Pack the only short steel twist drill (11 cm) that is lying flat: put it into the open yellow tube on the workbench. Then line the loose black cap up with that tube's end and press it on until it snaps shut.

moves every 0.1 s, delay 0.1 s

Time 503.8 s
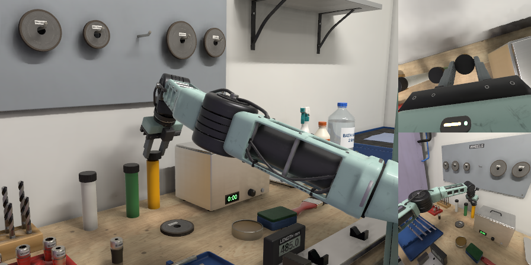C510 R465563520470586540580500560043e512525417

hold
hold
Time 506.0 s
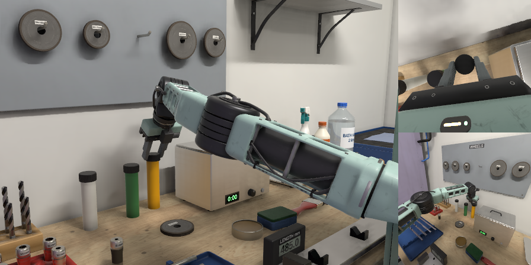C510 R464564521469586540580500561043e513526418

hold
R501499499
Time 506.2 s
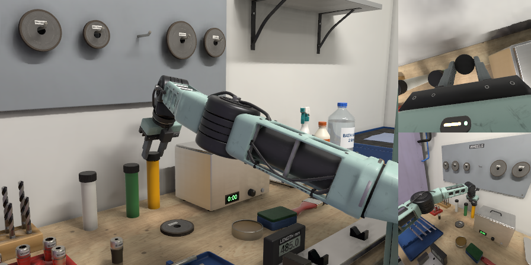C510 R464564521469586540580500561043e513526419

R501501500
R501502500
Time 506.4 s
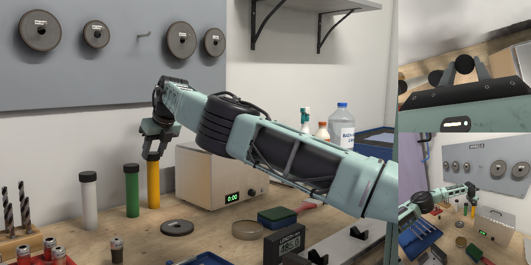C510 R464564521469586540580500561043e513526419

R501503499
R502503499
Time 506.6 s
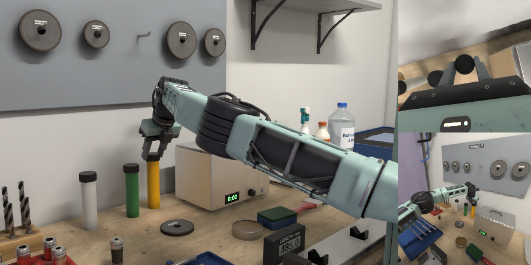C510 R464564521469586540580500561043e513526419

hold
R501503500
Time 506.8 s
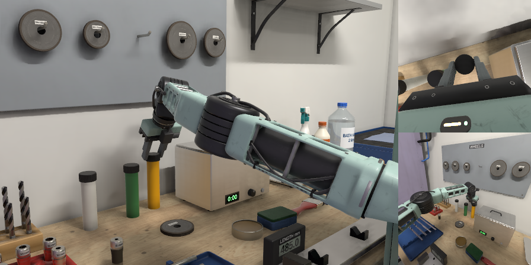C510 R464564521469586541580500561043e513526418

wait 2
R501501500
R501499500
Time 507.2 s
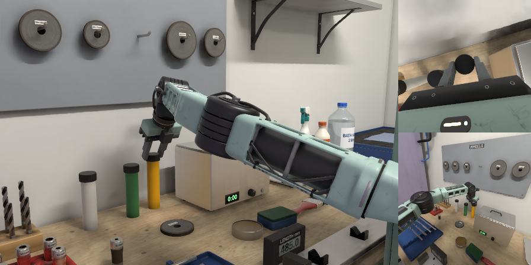C510 R464564521469586540580500561043e513526418

R501498500
R501497499
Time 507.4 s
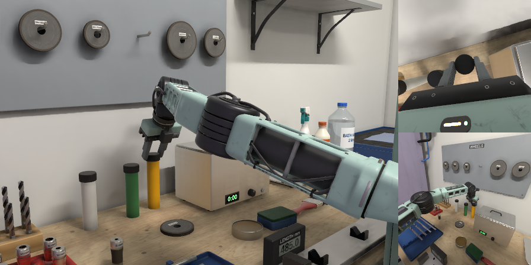C510 R464564521469586540580500561043e513526419

hold
hold
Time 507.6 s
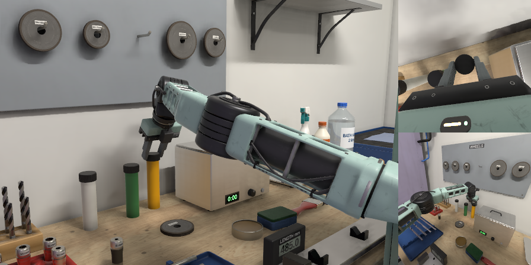C510 R464564521469586540580500561043e513526419

hold
R502500500
R502501500
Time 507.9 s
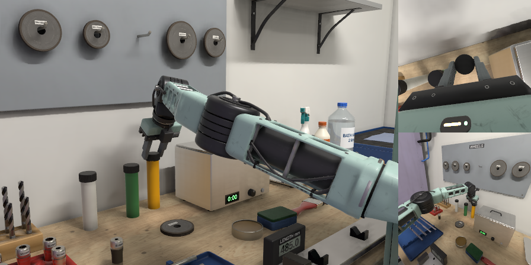C510 R464564521469586540580500561043e513526418

R501503499
R501503499
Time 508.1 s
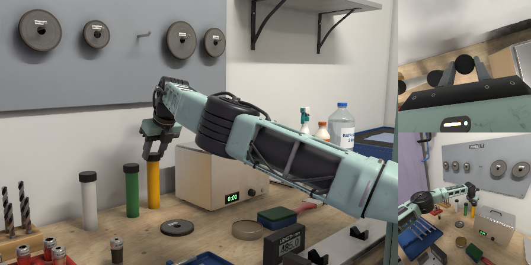C510 R464564521469586540580500561043e513526418

R501503499
hold
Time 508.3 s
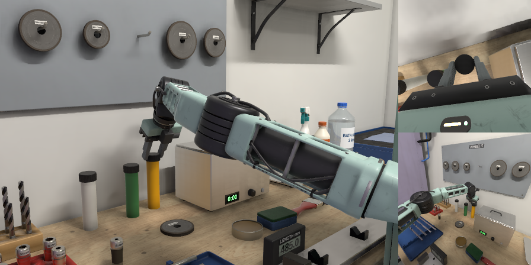C510 R464564521469586541580500560043e512526418

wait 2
R501500499
R501497499500500499500
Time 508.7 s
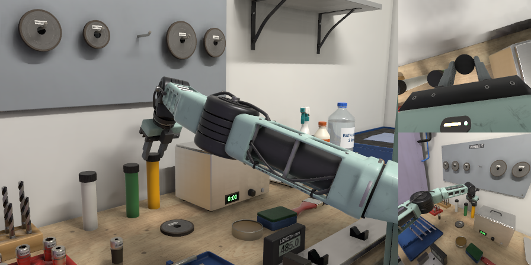C510 R464564521469586541580500560043e512526418

R500497499501500498500
R499497498503500496500
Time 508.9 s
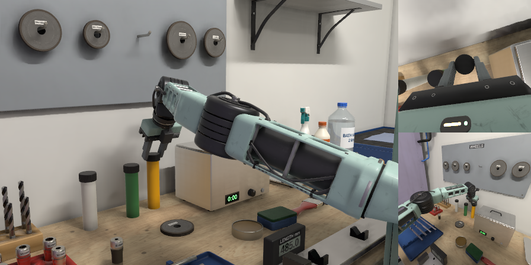C510 R464564521470586541580500560043e512526418

R499499498505500494500
R500499498507500493500
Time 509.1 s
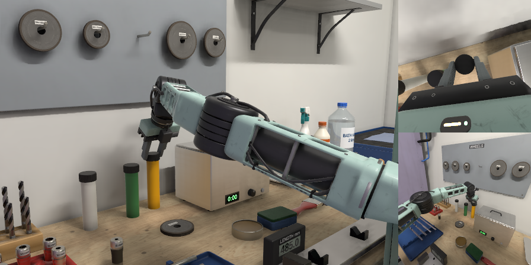C510 R463564520473586543580495560043e512526418

R502500500
R502499501502500498500
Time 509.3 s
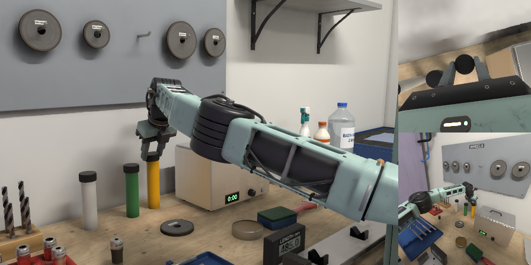C510 R463564520477585547579489560043e510527415

R504499502
hold
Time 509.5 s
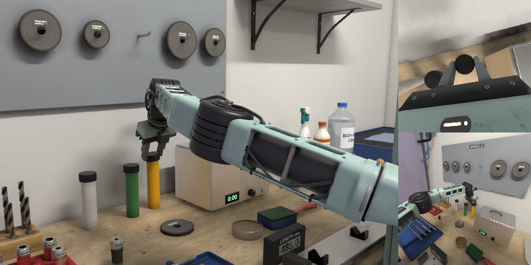C510 R464564521477585547579488560043e510527415

R502498500
hold
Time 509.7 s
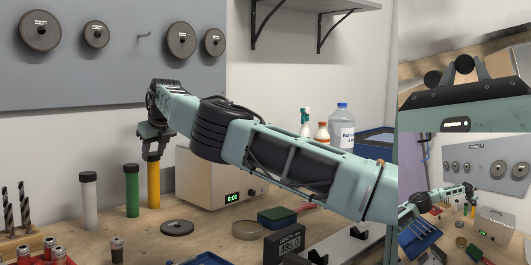C510 R464564521477585547579488560043e510527415

hold
hold
R501500499499500501500
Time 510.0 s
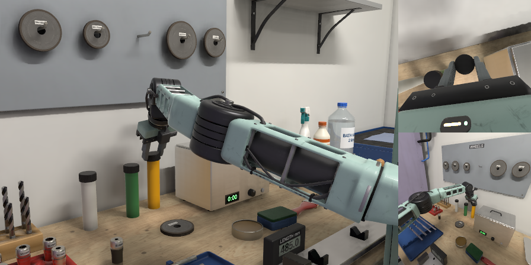C510 R464564521477585547579488560043e510527415

R501501499498500502500
R502501500497500503500
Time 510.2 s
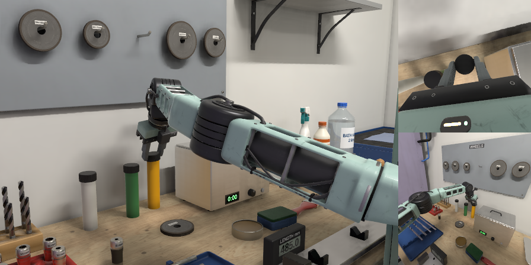C510 R464564521477585547579489560043e510527415

R502500500496500505500
R502500500496500506500
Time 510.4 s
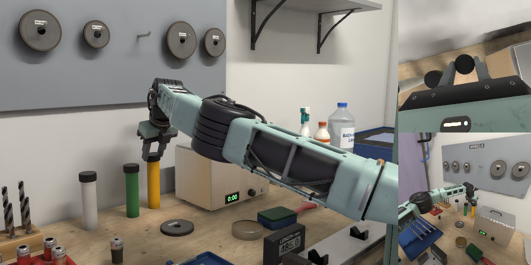C510 R464565521475586545579492560043e511527416

R502501500496500505500
R500502499497500503500
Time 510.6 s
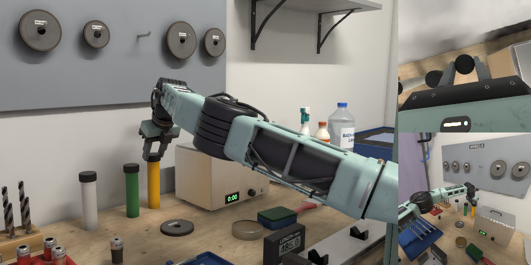C510 R464565521472586543580496560043e512526417

R500501499
hold
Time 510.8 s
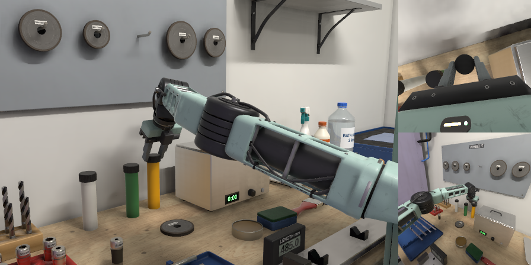C510 R464565521470586540580500560043e512526418

hold
hold
R501503499
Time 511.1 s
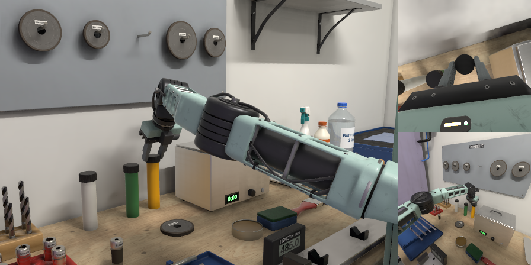C510 R464566521470586540580500560043e512526418

R501506499
R501508499
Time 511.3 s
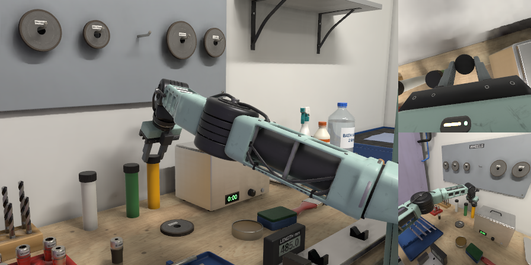C510 R464567521470586540580500560043e512527418

R501507500
R501507500
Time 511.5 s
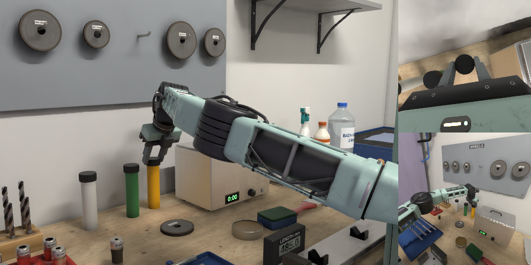C510 R464568521470586540580500560043e512527418

R501508499
R501510499
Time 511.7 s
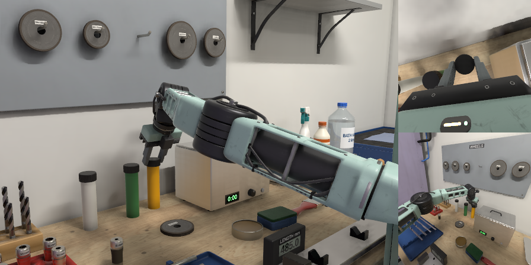C510 R464568521469586541580500560043e512528418

R501510500
hold
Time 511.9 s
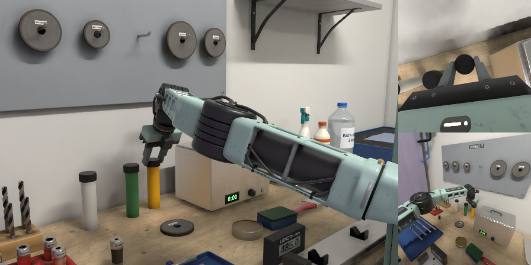C510 R464569521469586541580500561043e511528417

hold
R501506500
R501502500
R502498500
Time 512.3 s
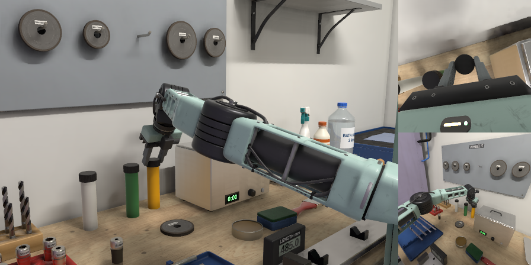C510 R464569521469586541580500561043e511528417

R502495500
hold
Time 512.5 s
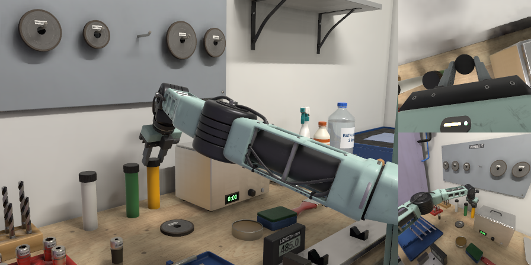C510 R464569521469586541580500561043e512528418

R501495499
hold
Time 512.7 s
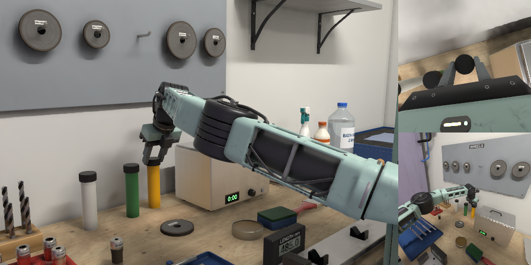C510 R464568521470586540580500560043e512527418

hold
hold
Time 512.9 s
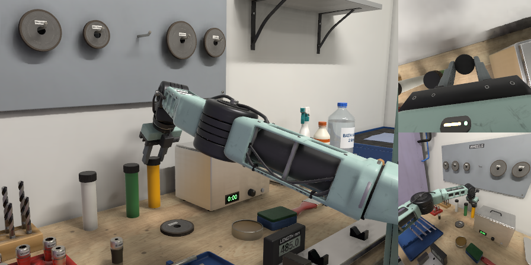C510 R464567521470586540580500560043e512527418

R501501499
R501502499500500500514
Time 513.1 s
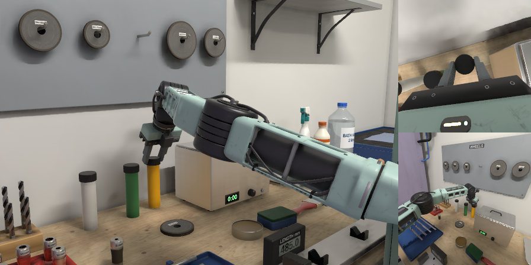C510 R464567521470586540580500560043e512527418

R501502499
hold
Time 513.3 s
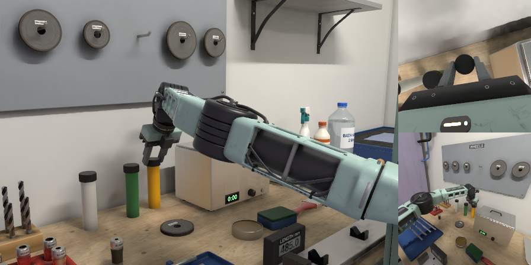C510 R464568521470586540580500560043e512527418

hold
hold
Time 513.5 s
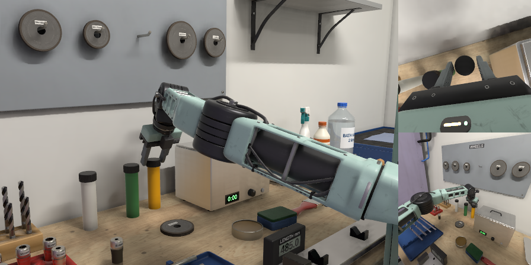C510 R464568521470586540580500560057e512528418

hold
R501497499
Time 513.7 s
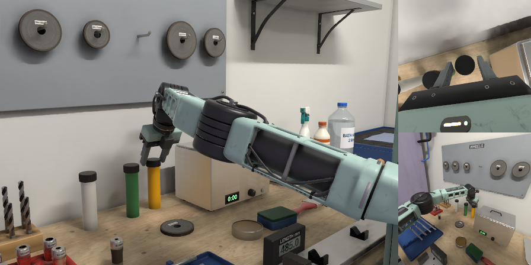C510 R464568521470586540580500560057e512527418

R503490497
R505481494500500500505
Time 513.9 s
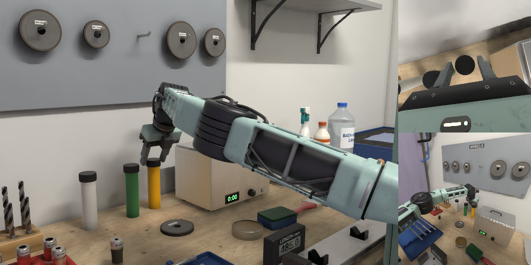C510 R464568521470586540580500560057e512527418

R509472489
R514466484500500500515
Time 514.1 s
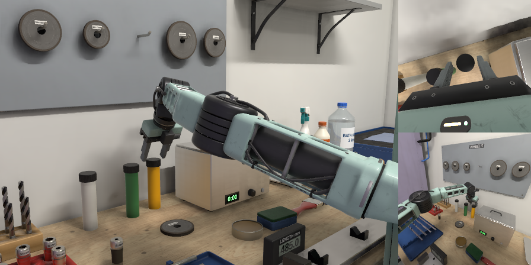C510 R465564519470586540580500561057e511525416

R517465480
R518467478500500500505e493479474
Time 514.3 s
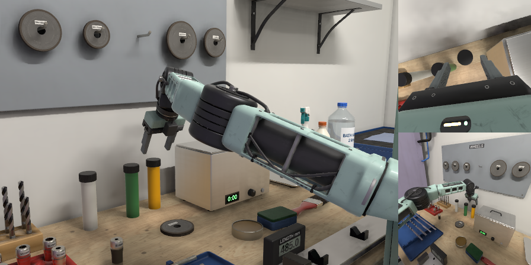C510 R468556516470586540580500561072e510521412

R515475481e494485479
R510484487
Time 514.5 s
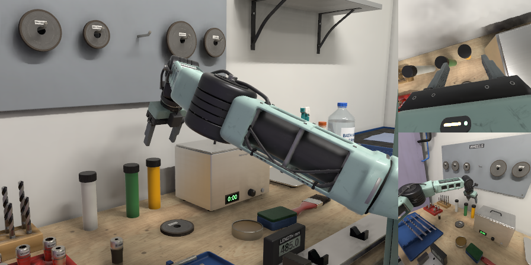C510 R471550511469586541580500561076e509516407

R506492494
hold
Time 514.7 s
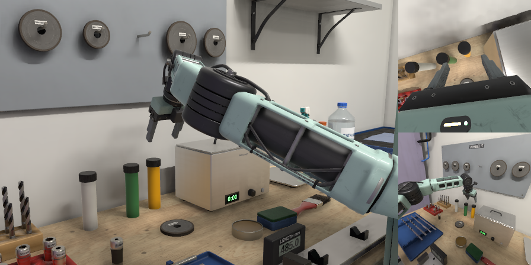C510 R473547509470586541580500561076e508513404

hold
R501499500
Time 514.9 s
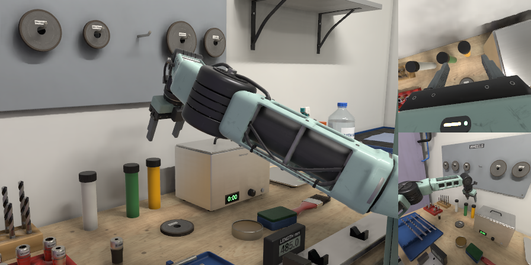C510 R473547509470586540580500561076e508513403

hold
hold
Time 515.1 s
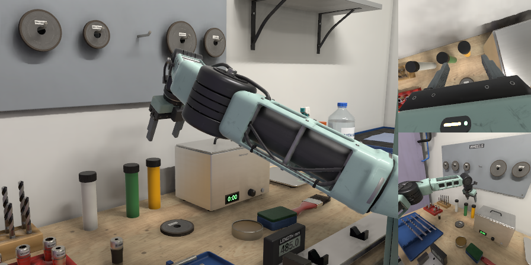C510 R473547509470586540580500561076e508513403

hold
hold
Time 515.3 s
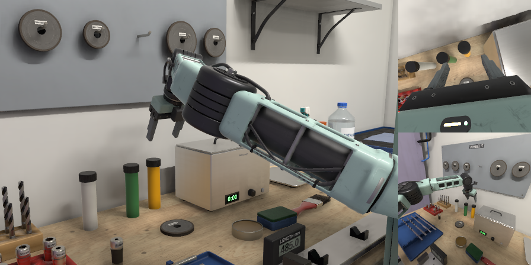C510 R473547509470586540580500561076e508513403

hold
hold
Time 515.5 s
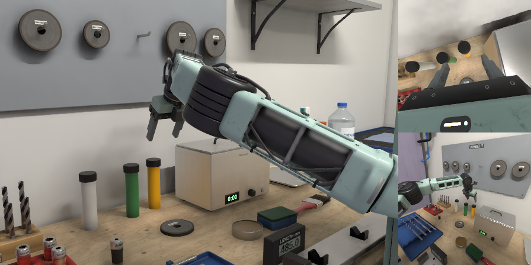C510 R473547509470586540580500561076e508513403

done
